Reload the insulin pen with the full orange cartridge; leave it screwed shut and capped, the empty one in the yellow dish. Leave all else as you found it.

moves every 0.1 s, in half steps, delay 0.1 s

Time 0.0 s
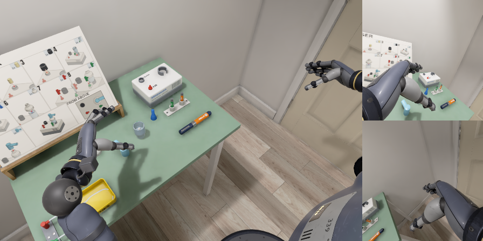C552 R608643411422558524532503595096t515488623i521606624m504606625r487607622l472604602e667677333 L459633346561548563552535423096t515512623i521394624m504394625r487393622l472396602e484669251

hold
R500496500 L500494500
R500482500e500482500 L500482500e500482500
R500466500e499466499 L500466500e501466499
R501452499e501454501 L500454500e500454500
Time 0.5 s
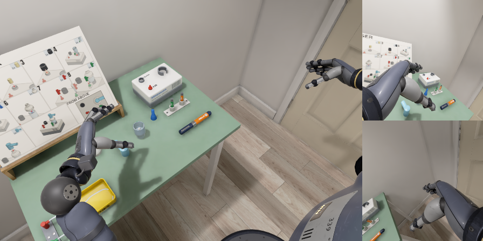C552 R608639411422558524532503595096t515488623i521606624m504606625r487607622l472604602e667673333 L459629346561548563552535423096t515512623i521394624m504394625r487393622l472396602e484665251

R501446499e504452510 L501446499e496452501
R500450500e503454509 L500450500e497454503
R499458501e500458503 L500456500e500458500
R500460500e499460499 L500460500e500460500
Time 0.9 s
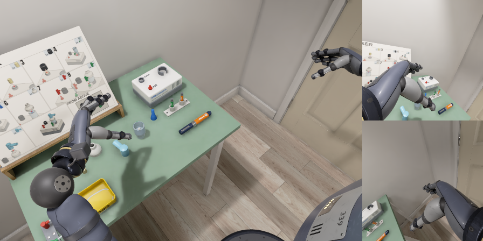C552 R608628411423559524532503595096t515488623i521606624m504606625r487607622l472604602e668663335 L459619346561548563552535423096t515512623i521394624m504394625r487393622l472396602e483656252

R499460499e499460499 L499460499e501460499
R499460499e500460497 L500462500e501460499
R500468500e497462489 L500468500e504464499
R500482500e495476486 L500482500e506476497
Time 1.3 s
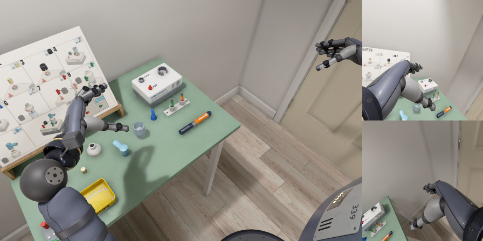C552 R608620411422558524532503595096t515488623i521606624m504606625r487607622l472604602e667654334 L459610346561548563552535423096t515512623i521394624m504394625r487393622l472396602e483647251

R500496500e497492491
hold
hold
hold
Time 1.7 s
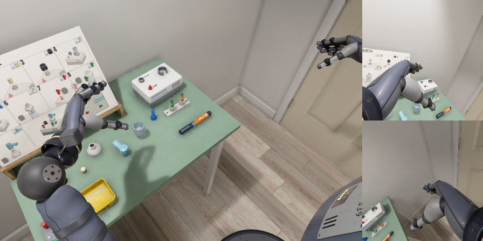C552 R608620411422558524532503595096t515488623i521606624m504606625r487607622l472604602e667653333 L459610346561548563553535423096t515512623i521394624m504394625r487393622l472396602e484646251

hold
B506500500
B520500501
R497500503 B536500502
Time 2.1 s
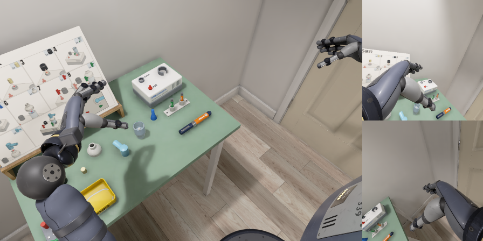C552 R607619412422558524532503595096t515488623i521606624m504606625r487607622l472604602e665653335 L458609347560548563552536423096t515512623i521394624m504394625r487393622l472396602e481646253

B546500503
B548500503
B542500503
B529500502
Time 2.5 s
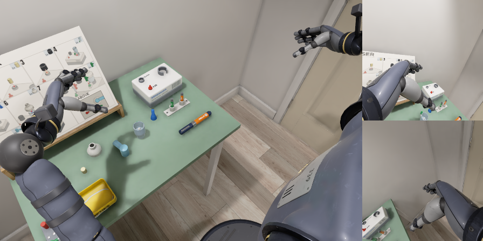C552 R589620427423559523531504595096t515488623i521606624m504606625r487607622l472604602e650653349 L440611361560548563553535423096t515512623i521394624m504394625r487393622l472396602e467646266

hold
hold
hold
L503498497
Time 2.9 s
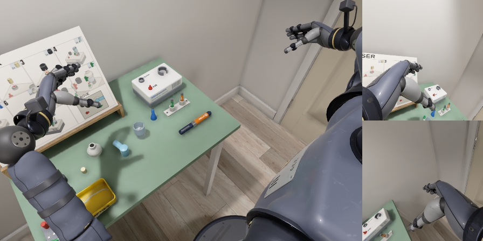C552 R589619428422558523531503595096t515488623i521606624m504606625r487607622l472604602e648653351 L440609362560548564553536423096t515512623i521394624m504394625r487393622l472396602e465646267

hold
hold
hold
hold
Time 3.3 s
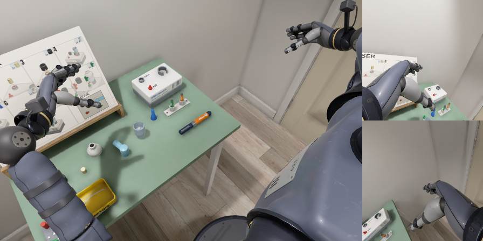C552 R588619428422559523531503595096t515488623i521606624m504606625r487607622l472604602e648653351 L439610362560548564553535423096t515512623i521394624m504394625r487393622l472396602e465646267

hold
Rr500498500
Ri501500500m501500500r500475500l501490505
Ri502500500m502500500r501445484l504460505
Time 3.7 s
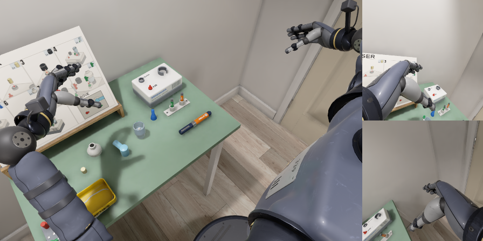C552 R588619428422558523531503595096t515488623i521606624m504606625r487599622l472602604e648653351 L439610362560548564553535423096t515512623i521394624m504394625r487393622l472396602e465646267

Ri502500500r502442458l507438483
Rr502464448l506450456
Rr501489463l503478457
Rr501499485l500499478
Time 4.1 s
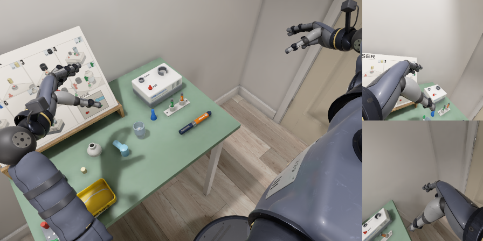C552 R588619428422558523531503595096t515488623i523606624m506606625r490540570l479538569e648653351 L439610362560548564553535423096t515512623i521394624m504394625r487393622l472396602e465646267

Rl500500494
Rr500500499l501500498
Rl501500498 Lr500503501
Li501500500m501500500r500525500l501510505
Rl500500498 Li502500500m502500500r501555484l504540505
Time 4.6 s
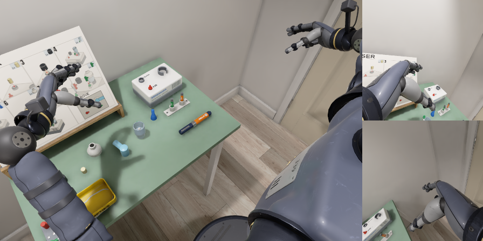C552 R588619428422558523531503595096t515488623i523606624m506606625r490540566l479539562e648653351 L439610362560548564553535423096t515512623i521394624m504394625r487402623l472398604e465646267

Li502500500r502558458l507562483
Lr502536448l506550456
Lr501511463l503522457
Ll500501475
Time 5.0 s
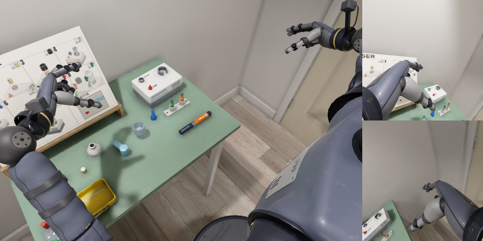C552 R588619428422558523531503595096t515488623i523606624m506606625r490540566l479539560e648653351 L439610362560548564553535423096t515512623i523394624m506394625r490460570l479462569e465646267

Ll500500494
R497502503t500505501i500492501m500495500 L499500499t500495501i500508501m500505500l500500496
R487506509502498496500t500512501i500485501m500488500 L492502497501496507500t500488501i500515501m500512500
R471514519505494490500t500512501i501486500m500488500 L480502494502490517500t500488501i501514500m500512500
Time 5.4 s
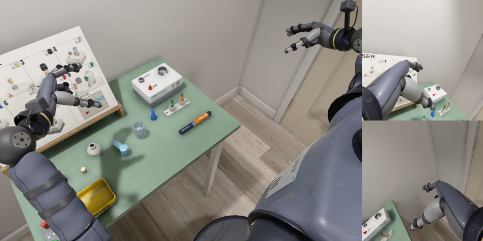C552 R587620429423559523530503595090t515494624i523596626m506601625r490540566l479539560e648653352 L439610362558549565553537424090t515506624i523404626m506400625r490460566l478461560e465646267

R447528525509488481500t500513500i501489500m500488500 L464506490503482530500t500487500i501511500m500512500
R423540526512484472500t500512500i500488500m500488500 L448508485503476544500t500488500i500511500m500512500
R400550516514478465500t500513500i500487500m500488500 L434512482502472555500t500488500i500506500m500512500
R388558503516474461500t500512500i500494500m501488500 L428510482502468564500t500495500i500505500m500505500
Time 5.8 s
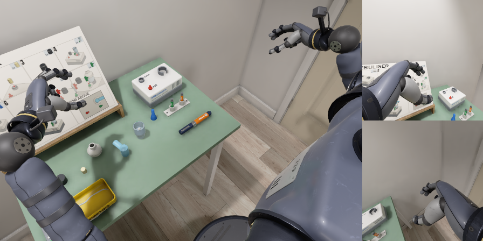C552 R572629434433571519518490598057t515510624i524580625m506584625r490540566l479539560e648650361 L427612359530561573551554433059t515490624i524418625m506416625r490460566l478461559e465647262

R383564486514470459500t500504500i500495500m501495500 L429510479500468568500t500496500m500504500
R386564469513468458500t500503500m500495500e482466583 L433506478498470571500t500489499i499507500m500506499r500500498l501499499
R397564454510466458500t500503500i500498500m500497500 L440500477496472569500t500499500i500501500m501502500r501500500l501500500
R406564440507466461500t500506499i500497499m500496499r500500499l500501499 L449492474495474571500i500499500
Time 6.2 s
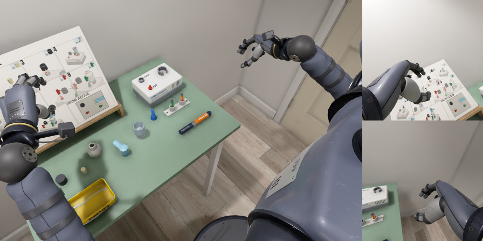C552 R549643428454588514490480597045t515516624i524575625m506577625r490540566l479539560e644644378 L410613355480565574531575442045t515482624i523423625m506422625r490460566l479461559e466648256

R418566429506464462500t501520496i499490498m500490497r500500497l501500498 L456484470493476572500l500500501
R429564421503462462500t500506499i500497499m500496499r500500499l500500499 L460476466493478575500m500499500
R436564420500462462500t500495501i500504501m500503501r500500501 L469472466490480575500
R437566427497462465500l500500501 L476468468489480573500
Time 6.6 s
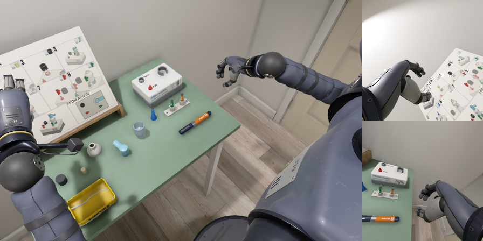C552 R534657412478597507459484590032t515525623i523572624m506572624r490540565l478539559e630645387 L400608348437545563497580440052t515487624i524420625m507420625r491460566l479461560e466648248

R430568445494462467500 L485466470487482575500
R428570466495466472500 L494466473485484574500
R446574480495478480500 L501466475482486574500
R468574489496488490500 L508466476482486574500
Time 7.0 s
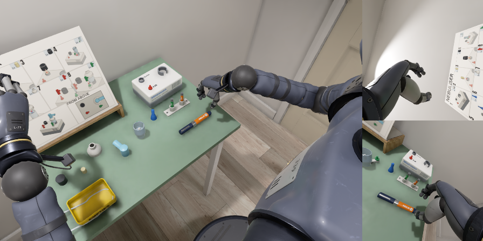C552 R521673403498600501438498578041t515519624i523575625m507575625r490540566l479539560e614650389 L397599341414509551465561429052t515487624i524420625m507420625r491460566l479461560e464644237

R489560494499494496500 L519464479483486576500
R499542499 L527464483483486576500
R501522501 L534468487482486574500
L540474490479488574500
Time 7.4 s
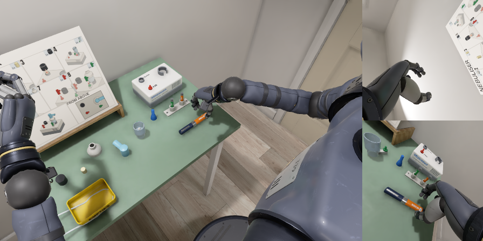C552 R519683402500600500436500577041t515519624i523575625m507575625r490540566l479539560e614653386 L403590337416466543448526419052t515487624i524420625m507420625r491460566l479461560e463640229

L546480493479490574500
L551488493479490574500
L557496496478492573500
L561502501476496574500
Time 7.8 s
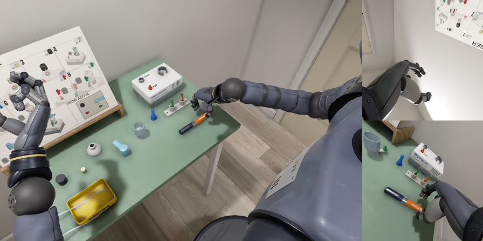C552 R519683403500600500436500577041t515519624i523575625m507575625r490540566l479539560e614653386 L415586336442433546452483414052t515487624i524420625m507420625r491460566l479461560e462635222

L565508505478498576500e489458464
L568516505478500576500e490460469
L566522504479500574500e493464471
L566530504479500574500
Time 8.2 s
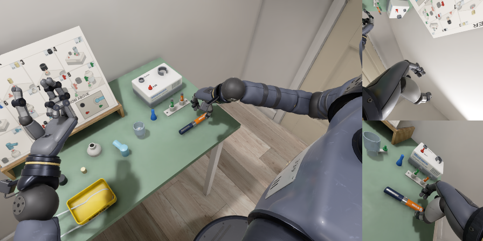C552 R519683403500600500436500577041t515519624i523575625m507575625r490540566l479539560e614653386 L431589337484420558473447420052t515487624i524420625m507420625r491460566l479461560e460627215

L564540501478504573500
L558550498476506571500
L553562495473508571500
L551570493472510570500
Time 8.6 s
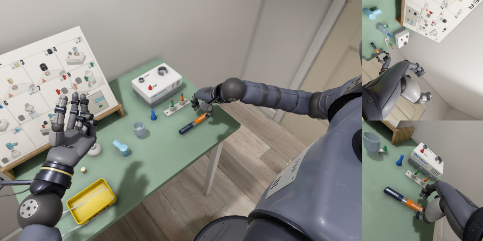C552 R519683403500600500436500577041t515519624i523575625m507575625r490540566l479539560e614653386 L445600337527435571505428431052t515487624i524420625m507420625r491460566l479461560e459618210

L550574492472512570500
L548574493474514568500
L541566494477514560500
L534556496481514550500
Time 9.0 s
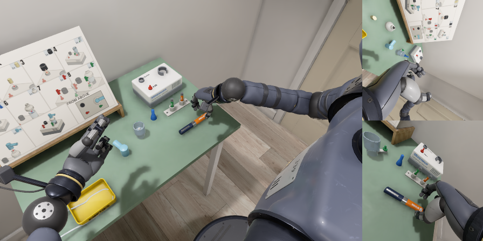C552 R519683403500600500436500577041t515519624i523575625m507575625r490540566l479539560e614653386 L457617336558470576536426443052t515487624i524420625m507420625r491460566l479461560e457610207

L527540497489512535500
L514522498494506522500
L507510499
hold
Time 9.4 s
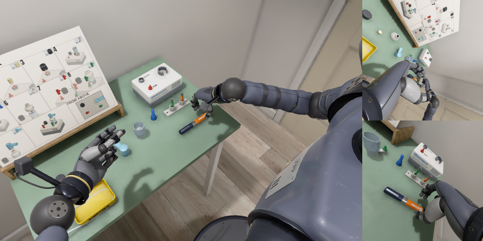C552 R519683403500600500436500577041t515519624i523575625m507575625r490540566l479539560e614653386 L461624335566486574546430445052t515487624i524420625m507420625r491460566l479461560e457609208

L500500500
L500498500500502500500
hold
L500500500
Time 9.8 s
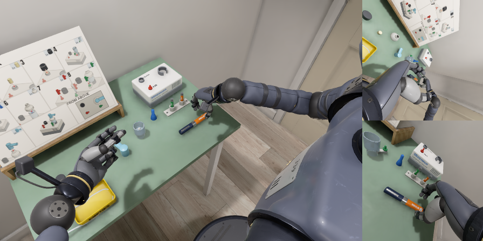C552 R519683403500600500436500577041t515519624i523575625m507575625r490540566l479539560e614653386 L461624335567486573546430445052t515487624i524420625m507420625r491460566l479461560e457609208

R501502499t500502500
R500510500t500508499i500497499m500497499r500500499l500500499
R500520500t500501500i500499500m499500500r500500501l501500500
R499532499t500507499i500496500m500496500r500500499l500500499
R499542499t500497501i500500501m500499501r500500501l501500500
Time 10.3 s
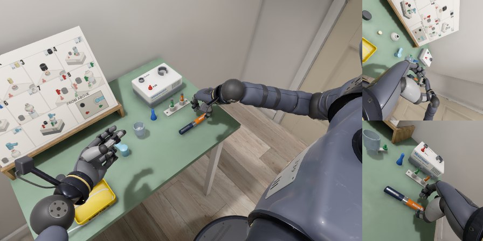C552 R519685403500600500436500577036t515523624i523574625m506574625r490540566l479539559e615654385 L461624335567486573546430445052t515487624i524420625m507420625r491460566l479461560e457609208

R497538500499498501500
R500528500i500501500m500501500
R500518500500500500500t500498500
R500512500e500498503
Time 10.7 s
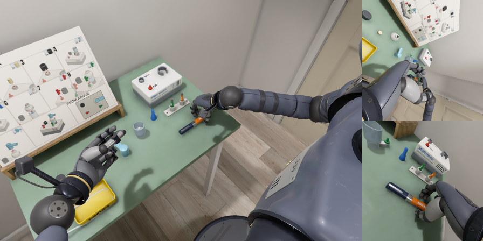C552 R519693403499600500435500576037t515521625i523573626m506573625r490540566l479539559e616655383 L461624335567486573546430445052t515487624i524420625m507420625r491460566l479461560e457609208

hold
hold
Rt500501500i500499500m500499500
R503508500500502500500t500505500i500495500m500495500
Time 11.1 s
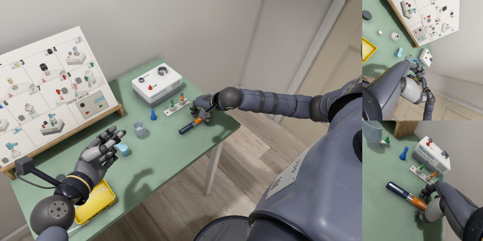C552 R519693403500600500435500576038t515520624i523573625m506573625r490540566l479539559e616654384 L461624335567486573546430445052t515487624i524420625m507420625r491460566l479461560e457609208

R503506500500504500500
R501506499500502500500i500495500m500495500
R500504500500498500500t501506500i500495500m500495500
Rt501506500i500495500m500495500
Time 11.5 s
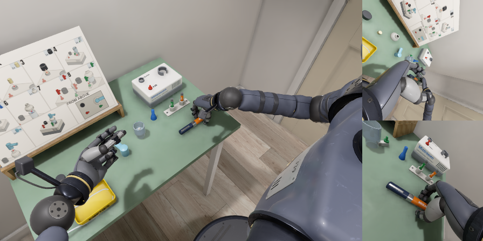C552 R519693402500600499436500577029t514522625i524567625m506567625r490540566l479539559e616654384 L461624335567486573546430445052t515487624i524420625m507420625r491460566l479461560e457609208

Rt501506500i500495500m500495500
Rt501507500i500495500m500495500
Rt500507500i500495500m500495500
Rt500507499i500495500m500495500
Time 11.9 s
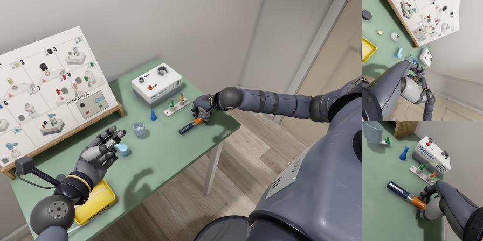C552 R519692402499600499435500576019t515527625i524561626m506560625r490540566l479539559e616654384 L461624335567486573546430445052t515487624i524420625m507420625r491460566l479461560e457609208

Ri500494500m500495500
Rt501510498i499497499m500497499r500500499
R501506501t502522494i498492497m499493496r500500497l500501498
Rt504533487i497487494m499488493l500500497
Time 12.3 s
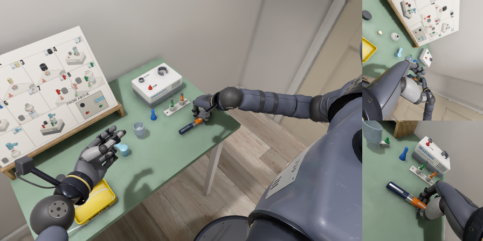C552 R519692402499600499436500576015t515528625i523559626m506558625r490540565l479539559e616654384 L461624335567486573546430445052t515487624i524420625m507420625r491460566l479461560e457609208

Rt504534486i498485494m499487493r500500497
Rt504534486i498484493m499485492r500500497l501500498
Rr500500497l501501498
R501502501r500500497l501501498
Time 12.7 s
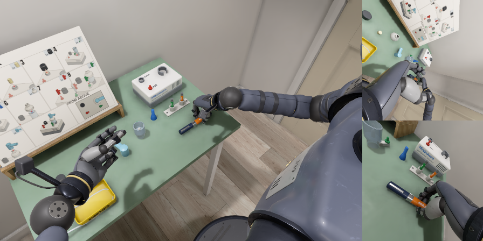C552 R519693402499600499436500576014t515530625i524558625m505558625r490540561l479539556e616654384 L461624335567486573546430445052t515487624i524420625m507420625r491460566l479461560e457609208

R501488501r500500497l500500498
R500470500
R495442494506498503500r500501497l500500498
R489424485511498509500
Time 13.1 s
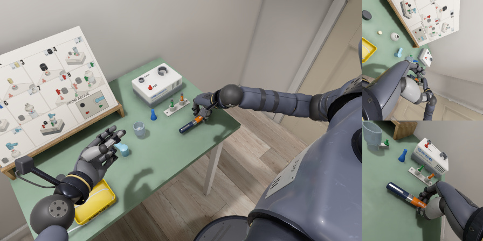C552 R518686402499600501435499576014t515530625i524558625m505558625r490540558l479540553e615653385 L461624336567486573546430445052t515487624i524420625m507420625r491460566l479461560e457609208

R481416471518496519500
R472418458526492525500r500501499l500501499
R465420448532490528500 L500500500
R458420446534492531500
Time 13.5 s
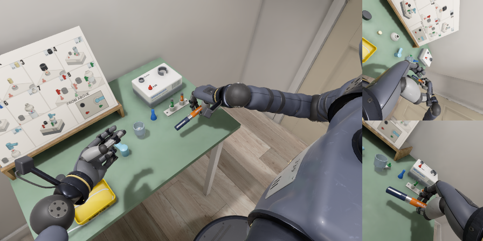C552 R512669395482597518434474570013t515530625i524558625m505558625r490541557l478541552e613655383 L461624335567486573546430445052t515487624i524420625m507420625r491460566l479461560e457609208

R446420454536492532500r499501499l500501499e465518483
R438420460536492532500e454514486
R441422457537492531500e451516483
R448424450537492531500e454516480
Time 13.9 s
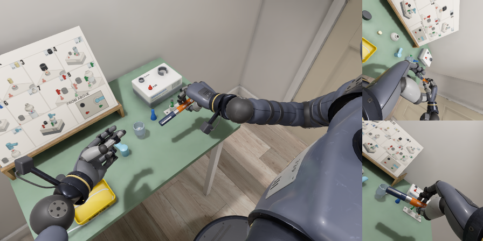C552 R499651386459582541440442556013t515530625i524558625m505558625r490542556l478542551e603659379 L461624336567486573546430445052t515487624i524420625m507420625r491460566l479461560e457609208

R461422443537492531500
R471422440539492530500
R482424437539494530500
R488426437537496528500e472508485
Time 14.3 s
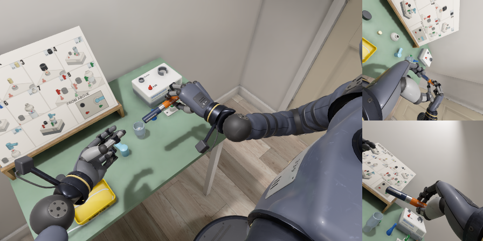C552 R492633374441556558453418533013t515530625i524558625m505558625r490542556l478542551e595662374 L461624335567486573546430445052t515487624i524420625m507420625r491460566l479461560e457609208

R483434447534496525500e468502492
R477446461529496522500e466498499
R481462474519498515500
R489476485512498508500
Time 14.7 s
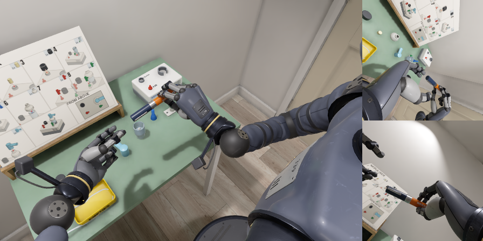C552 R488621365433534566466407513013t515530625i524558625m505558625r490542556l478542551e588662373 L461624335567486573546430445052t515487624i524420625m507420625r491460566l479461560e457609208

R495490494507498504500
R499498499
hold
hold
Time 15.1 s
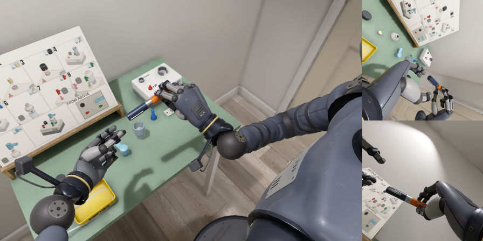C552 R487619364432530566468406510013t515530625i524558625m505558625r490542556l478542551e588662373 L461624336567486573546430445052t515487624i524420625m507420625r491460566l479461560e457609208

R503496503494488503500t503533486i496484493r500501500 L503500503t500495500i500504500m500504500
R505492506488474505500 L507498507i500505500m500505500
R507490507487468507500 L515498516t500495500i500505500m500505500
R507492507488470505500 L519496523t500496500i500505500m500505500
